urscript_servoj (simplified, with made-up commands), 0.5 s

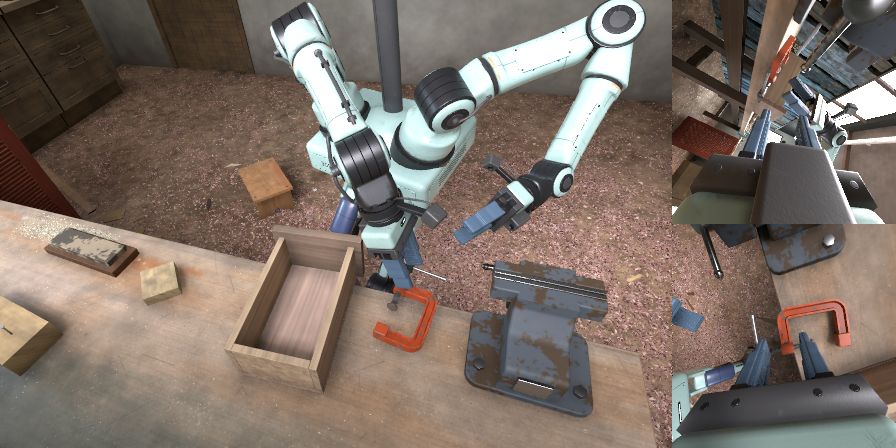R joints -49 58 1 63 -6 56 130, 309 303 68, -6 34 -94, 98 19 1, 42. L joints -36 -59 -106 142 49 42 -52, 166 345 60, 93 -36 -5, 17 31 93, 38. Torso joints 274. Camera 672 488 589, -52 -48 -71, -61 79 -9
right: servoj([-0.8631, 1.0151, 0.0194, 1.1011, -0.1036, 0.9768, 2.2659])
right: rq_move(141)
left: servoj([-0.6300, -1.0369, -1.8537, 2.4759, 0.8625, 0.7395, -0.9032])
left: rq_move(152)
set_torso([0.274])

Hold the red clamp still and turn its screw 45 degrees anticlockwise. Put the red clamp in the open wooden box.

right: servoj([-0.8626, 1.0160, 0.0187, 1.1052, -0.1030, 0.9719, 2.2652])
right: rq_move(144)
left: servoj([-0.8400, -1.3433, -1.9792, 2.3867, 0.8477, 0.5867, -1.3677])
left: rq_move(160)
